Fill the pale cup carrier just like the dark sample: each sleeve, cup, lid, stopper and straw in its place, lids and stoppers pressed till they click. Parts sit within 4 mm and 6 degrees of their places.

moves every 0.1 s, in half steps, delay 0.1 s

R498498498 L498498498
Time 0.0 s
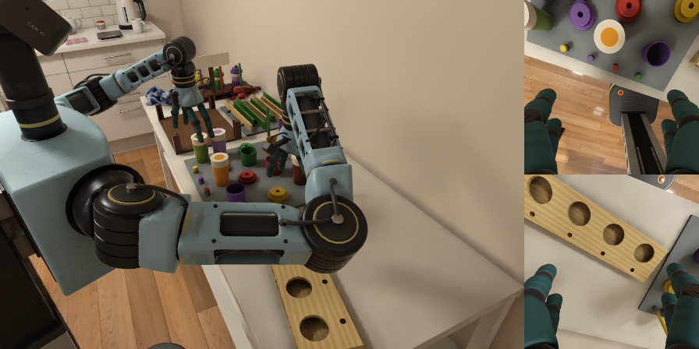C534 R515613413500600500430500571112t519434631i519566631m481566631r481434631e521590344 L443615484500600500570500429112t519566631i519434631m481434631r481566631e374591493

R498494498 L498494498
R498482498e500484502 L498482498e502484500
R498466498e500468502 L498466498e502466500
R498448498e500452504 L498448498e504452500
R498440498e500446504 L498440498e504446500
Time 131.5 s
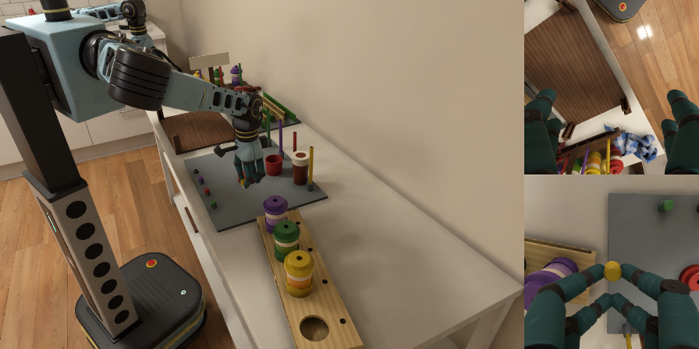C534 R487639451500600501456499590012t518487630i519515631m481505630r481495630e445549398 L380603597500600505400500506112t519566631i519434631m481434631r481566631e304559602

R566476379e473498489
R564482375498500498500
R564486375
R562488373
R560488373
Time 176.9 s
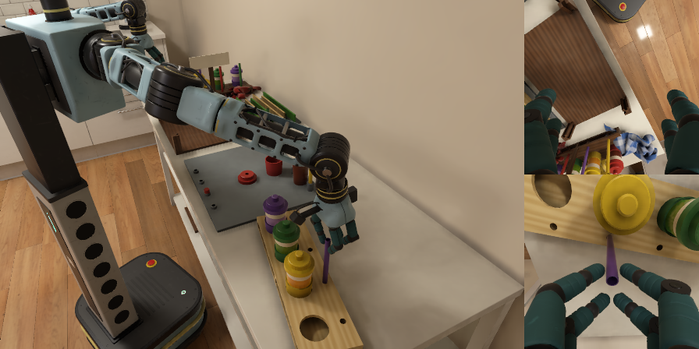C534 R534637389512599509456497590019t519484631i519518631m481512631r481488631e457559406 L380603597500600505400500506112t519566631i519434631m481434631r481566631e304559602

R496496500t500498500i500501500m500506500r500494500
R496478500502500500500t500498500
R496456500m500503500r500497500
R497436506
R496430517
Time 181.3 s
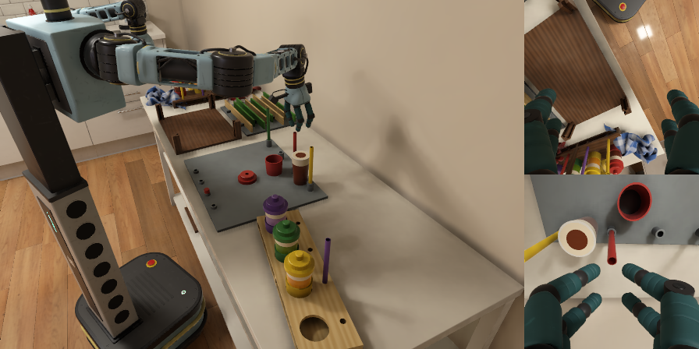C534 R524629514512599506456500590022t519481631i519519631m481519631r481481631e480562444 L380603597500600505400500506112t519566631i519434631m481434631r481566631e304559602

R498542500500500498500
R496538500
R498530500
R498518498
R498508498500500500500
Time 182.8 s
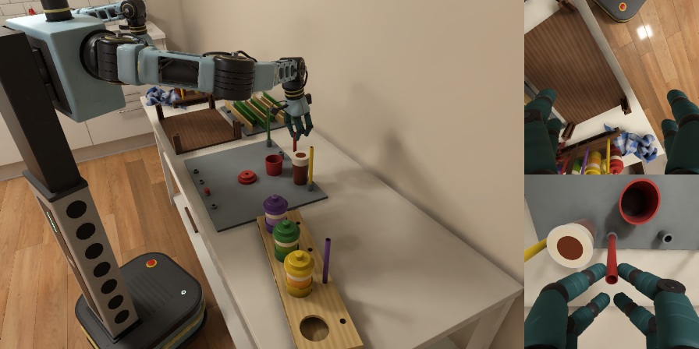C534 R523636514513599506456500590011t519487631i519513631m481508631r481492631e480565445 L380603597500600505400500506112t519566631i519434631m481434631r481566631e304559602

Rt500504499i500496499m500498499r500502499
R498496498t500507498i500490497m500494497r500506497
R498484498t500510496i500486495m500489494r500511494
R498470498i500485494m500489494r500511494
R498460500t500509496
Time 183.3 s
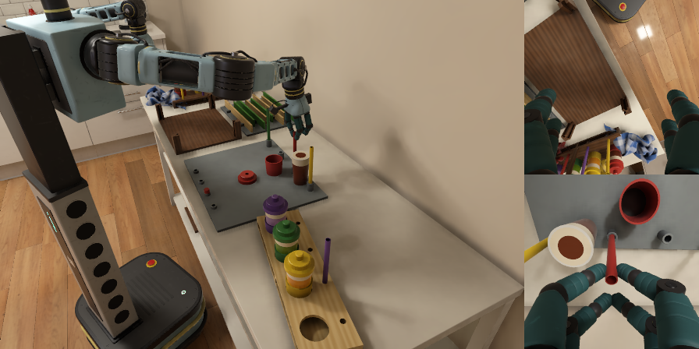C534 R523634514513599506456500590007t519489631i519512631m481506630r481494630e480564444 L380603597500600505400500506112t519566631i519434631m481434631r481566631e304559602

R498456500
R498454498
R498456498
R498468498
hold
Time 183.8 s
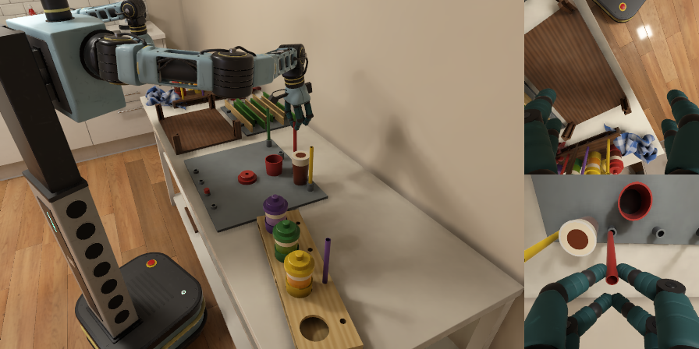C534 R523626514513599506456500590007t519489631i519512631m481506630r481494630e480562443 L380603597500600505400500506112t519566631i519434631m481434631r481566631e304559602

hold
hold
hold
R498474500
R498448500
R498416498
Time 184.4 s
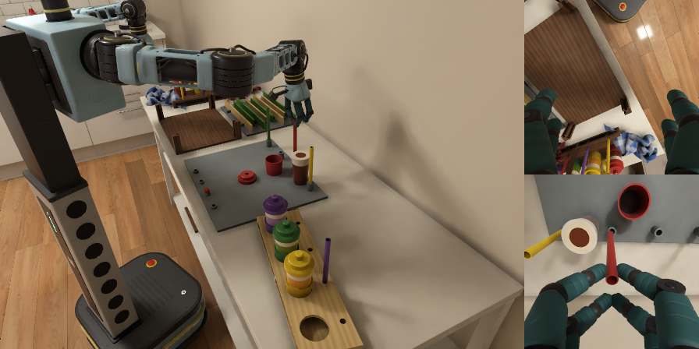C534 R524622514513599506456500590007t519489631i519512631m481506630r481494630e480561443 L380603597500600505400500506112t519566631i519434631m481434631r481566631e304559602

R497402492e502472496
R498408478e497474486
R500428458e491480473
R502458423e482488445
R503478393
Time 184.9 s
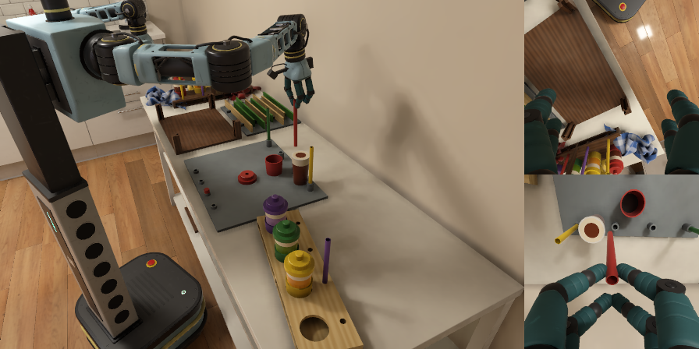C534 R524605508513599506456500590007t519489631i519512631m481506630r481494630e479557438 L380603597500600505400500506112t519566631i519434631m481434631r481566631e304559602

R505492371
R504500359
R504504355500500502500
R504506355
R504506357
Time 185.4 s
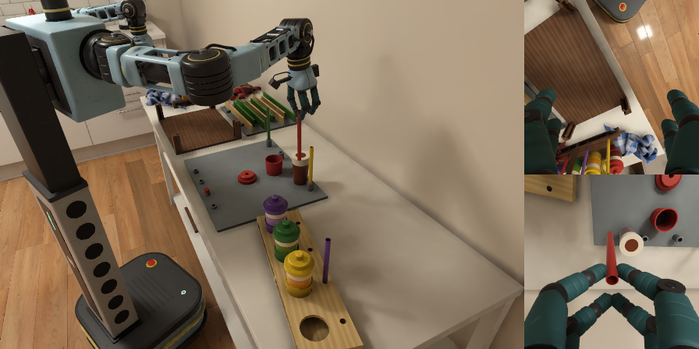C534 R525605479512599507456499590007t519489631i519512631m481506630r481494630e468556417 L380603597500600505400500506112t519566631i519434631m481434631r481566631e304559602

R504506357500500500500
R504506355e437502434
R504504355e438504444
R504504355500500500500e443506453
R504506357
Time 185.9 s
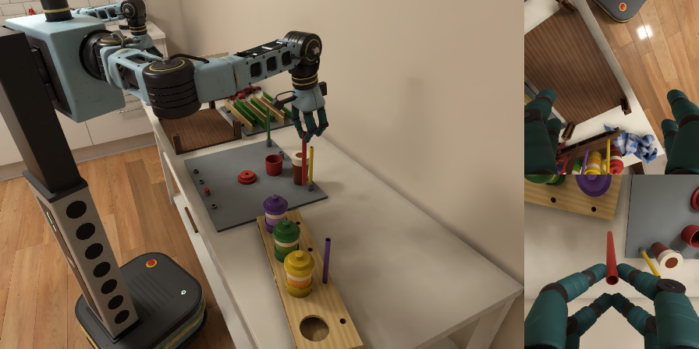C534 R526606452513599508456499590007t519489630i519512631m481506630r481494630e457556406 L380603597500600505400500506112t519566631i519434631m481434631r481566631e304559602

R504506357
R504506359500502500500
R503510371
R501516391
R500536424500500500500t500508497
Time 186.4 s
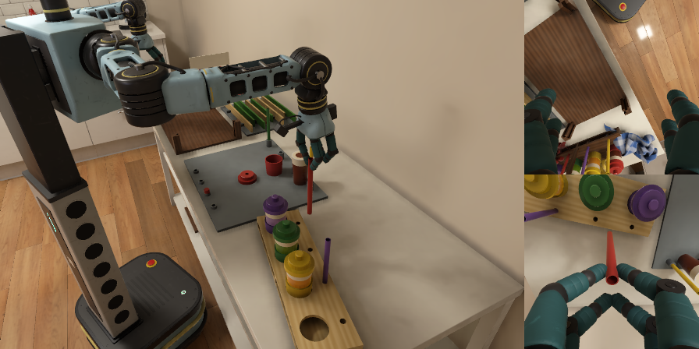C534 R528609421512599509456497590007t519489630i519512631m481506630r481494630e446556398 L380603597500600505400500506112t519566631i519434631m481434631r481566631e304559602

R499554454
R498562476
R497554490
R496534496i500485493
R496516498
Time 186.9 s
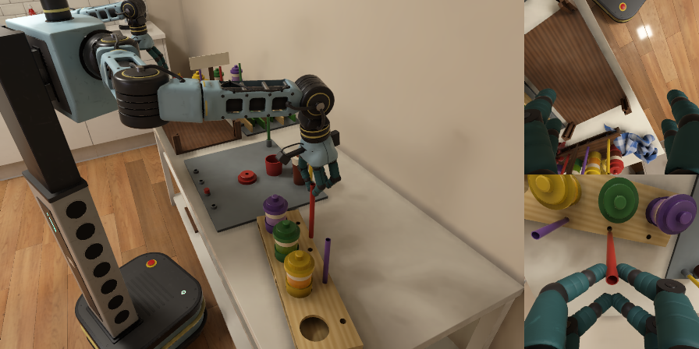C534 R528620415512599509456497590007t519489631i519512631m481506630r481494630e446557398 L380603597500600505400500506112t519566631i519434631m481434631r481566631e304559602

hold
hold
hold
R498510500
R498524500
R498534500e502510504
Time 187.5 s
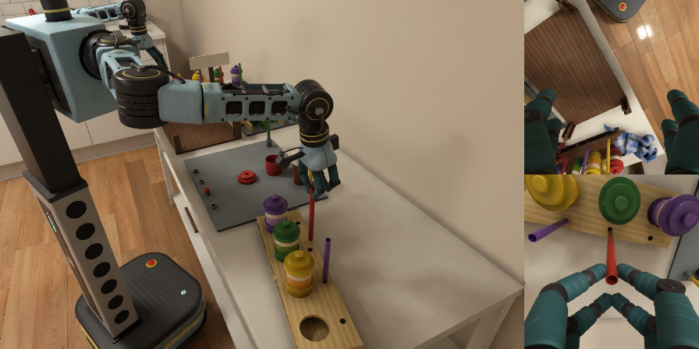C534 R528622415512599509456497590007t519489631i519512631m481506630r481494630e446557398 L380603597500600505400500506112t519566631i519434631m481434631r481566631e304559602

R498536500
R498532500
R498528500
R496522500
R496520500
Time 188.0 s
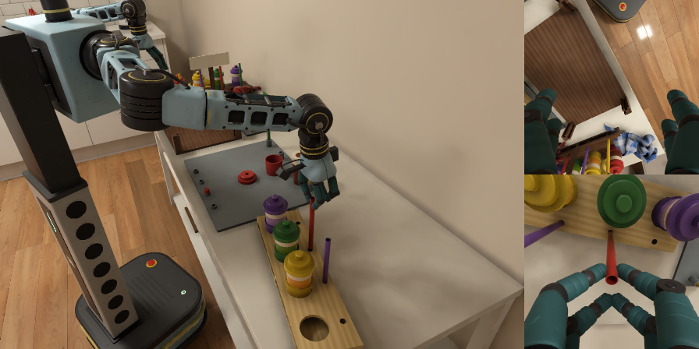C534 R528629415512599509456497590007t519489631i519512631m481506630r481494630e447558399 L380603597500600505400500506112t519566631i519434631m481434631r481566631e304559602

hold
R498510498
hold
hold
R502494498
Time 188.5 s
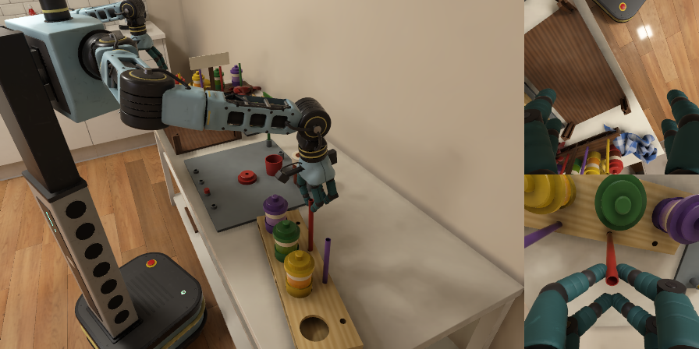C534 R528630415512599509456498590006t519489630i519511630m481506630r481494630e448558399 L379603598501600505400500506112t519566631i519434631m481434631r481566631e304559602

R500480498
R500466498
R498454498
R496454500
R494458501
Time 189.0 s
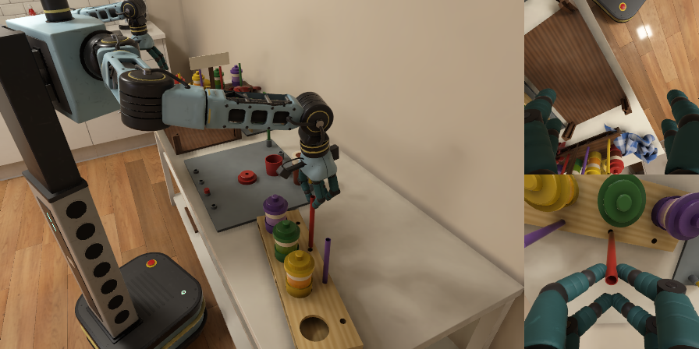C534 R528625414512599509456497590007t519489631i519511630m481506630r481494630e446558398 L380603597500600505400500506112t519566631i519434631m481434631r481566631e304559602

R496472500
hold
hold
hold
hold
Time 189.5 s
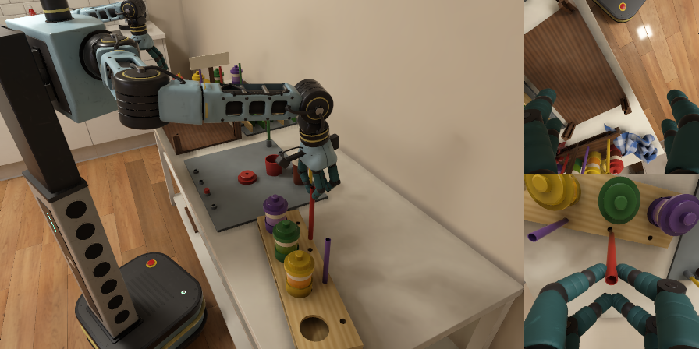C534 R528621415512599509456497590007t519489631i519511630m481506630r481494630e446557398 L380603597500600505400500506112t519566631i519434631m481434631r481566631e304559603

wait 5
R496512502498500500500
R496524502496500498500
R496534502494500499500
R498536502
R496534500
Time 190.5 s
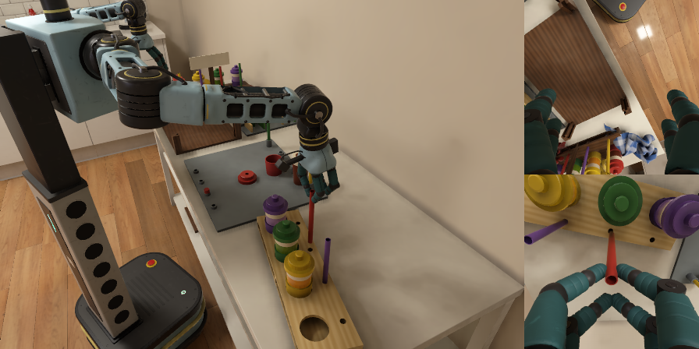C534 R528625415512599506456500590007t519489631i519511630m481506630r481494630e447557398 L380603597500600505400500506112t519566631i519434631m481434631r481566631e304559603

R498528500
R498524500
R498520500
hold
hold
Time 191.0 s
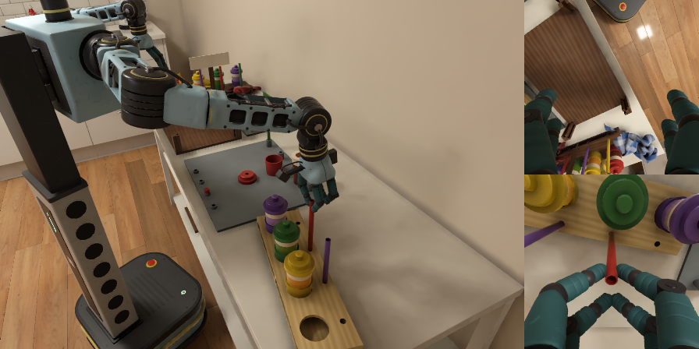C534 R528631415512599506456500590007t519489631i519511630m481506630r481494630e448558399 L380603597500600505400500506112t519566631i519434631m481434631r481566631e304559602

R496500500
hold
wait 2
R498510498
R498522498
R498528498
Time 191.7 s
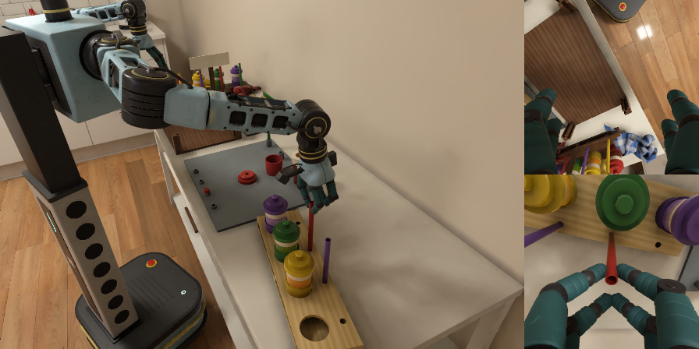C534 R528632415512599506456500590007t519489631i519511630m481506630r481494630e448558399 L380603597500600505400500506112t519566631i519434631m481434631r481566631e304559602

R498524500t500506498i501489495m500492496r500508496e504508504
R496514500t500502500i500496499m500497499r500503499e502508502
Rt500499500i500501500m500501500r500499500
R496500500t500497500i500503500m500503500r500497500
Rt500495500i500505500m500505500r500495500
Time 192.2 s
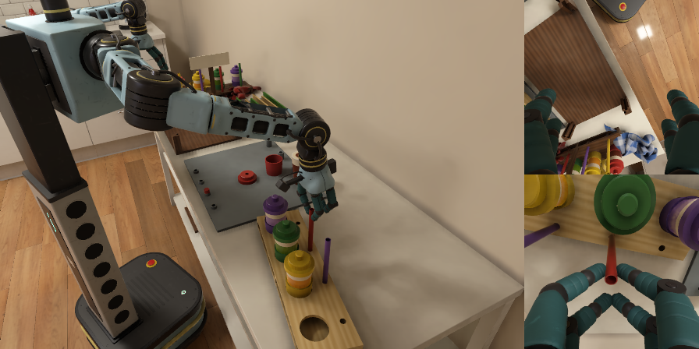C534 R528636415512599506456500590010t519487631i519513631m481507630r481493630e449559400 L380603597500600505400500506112t519566631i519434631m481434631r481566631e304559602

Rt500494500i500506500m500508500r500492500
Rt500498500i500503500m500508501r500492501
hold
R498494500t500498500i500502500m500506500r500494500
R498474498m500504500r500496500
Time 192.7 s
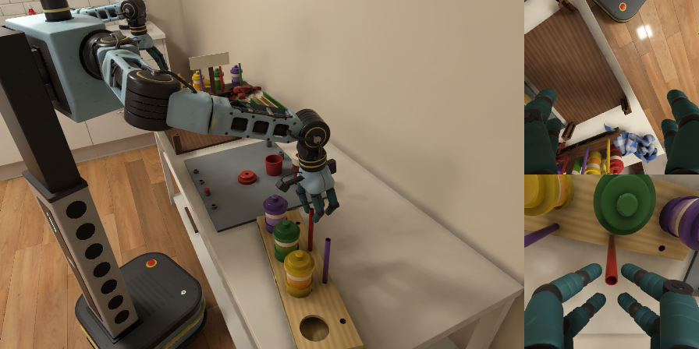C534 R528637415512599506456500590019t519483631i519518631m481516631r481484631e449559400 L380603597500600505400500506112t519566631i519434631m481434631r481566631e304559602

R496452500m500503500r500497500
R497432506
R494424517
R490438541t500501500
R485458570
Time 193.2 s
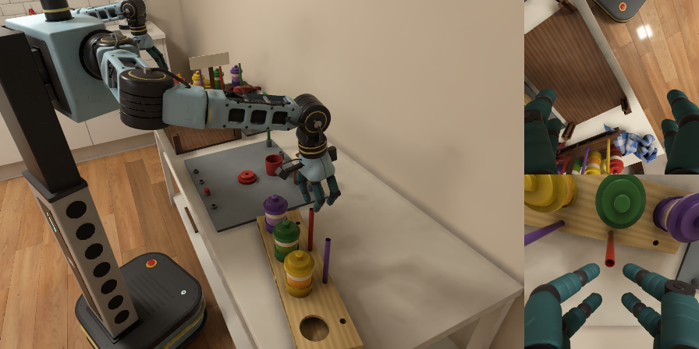C534 R528625417513599506456500590023t519480631i519520631m481519631r481481631e446557398 L380603597500600505400500506112t519566631i519434631m481434631r481566631e304559602

R480480600
R474490623e519500510
R471496636e528502515
R470498640e536504522
R470498642e545504530
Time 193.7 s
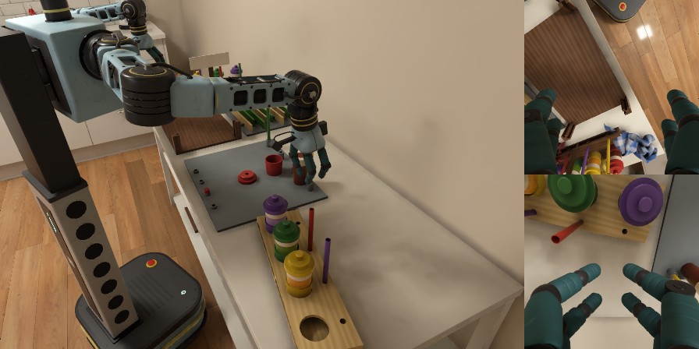C534 R523622439513599505456501590022t519481631i519520631m481519631r481481631e451557401 L380603597500600505400500506112t519566631i519434631m481434631r481566631e304559602

R470498642
R472498641
R472498640
R472500640
R470500640
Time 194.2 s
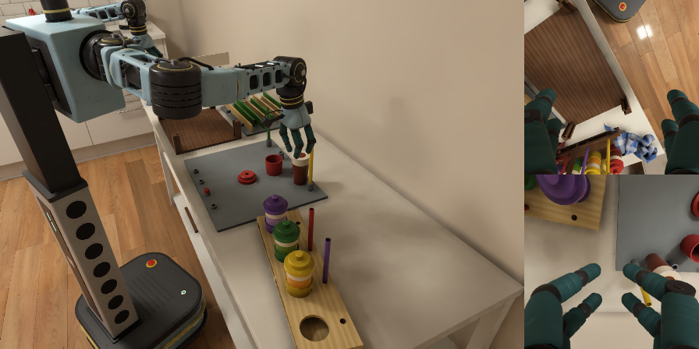C534 R518622469513599505456501590022t519481631i519520631m481519631r481481631e463557410 L380603597500600505400500506112t519566631i519434631m481434631r481566631e304559603

R470498640
R470498640
R470498640
R472500640e557500605
R472498640
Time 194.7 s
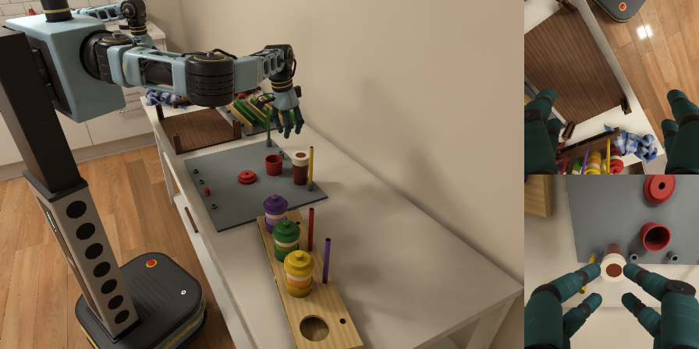C534 R513622499512599505456501590022t519481631i519520631m481519631r481481631e475559429 L380603597500600505400500506112t519566631i519434631m481434631r481566631e304559602

R472498640
R472498640
R472498640
R472498640
R472498640
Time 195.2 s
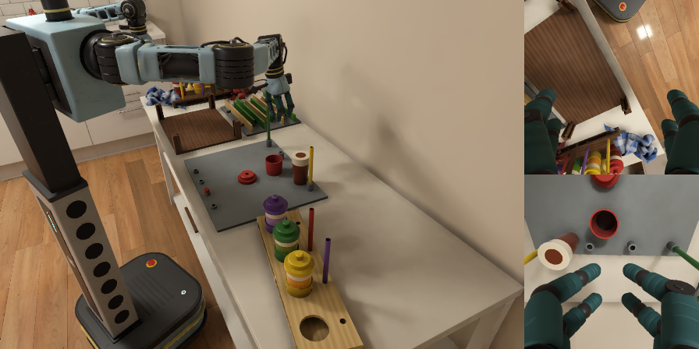C534 R508622526512599505456501590022t519481631i519520631m481519631r481481631e481559449 L380603597500600505400500506112t519566631i519434631m481434631r481566631e304559602

R472498640
R471498636e479500635
R474504621
R480510600
R487522568
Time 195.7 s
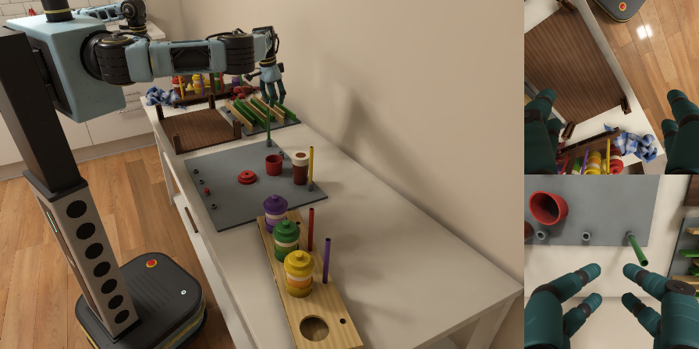C534 R502623555512599505456501590022t519481631i519520631m481519631r481481631e479560477 L380603598500600505400500506112t519566631i519434631m481434631r481566631e304560602

R492530539
R498524516
hold
R500504500
hold
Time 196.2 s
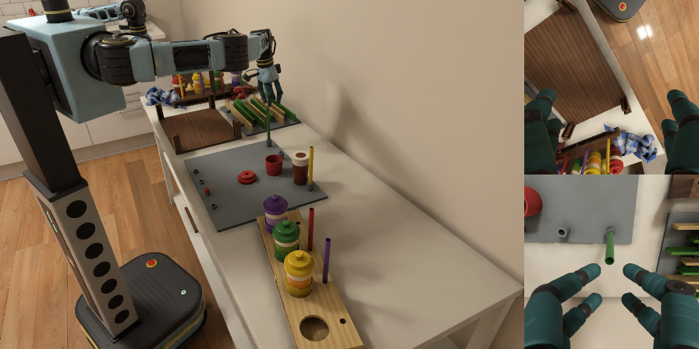C534 R500627565512599505456500590022t519481631i519520631m481519631r481481631e476562488 L380603597500600505400500506112t519566631i519434631m481434631r481566631e304560602

hold
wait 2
R500498496
R501498494
hold
hold
